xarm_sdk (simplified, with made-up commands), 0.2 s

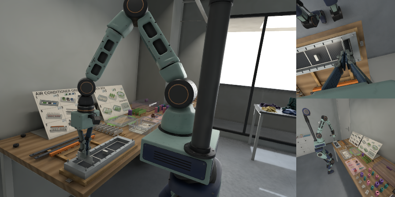R 365 153 846, 1 0 -100, -1 100 0, 2. Base. Camera -138 610 1211, 44 -88 -17, -88 -46 8
arm.set_servo_cartesian([365.3, 153.2, 846.0, 179.8, 0.4, -179.7])
arm.set_gripper_position(12)
base.move(0.0, 0.0, 0.0)

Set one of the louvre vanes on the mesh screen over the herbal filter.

arm.set_servo_cartesian([365.4, 152.2, 840.0, 179.8, 0.4, -179.5])
arm.set_gripper_position(0)
base.move(0.0, -0.1, 0.0)
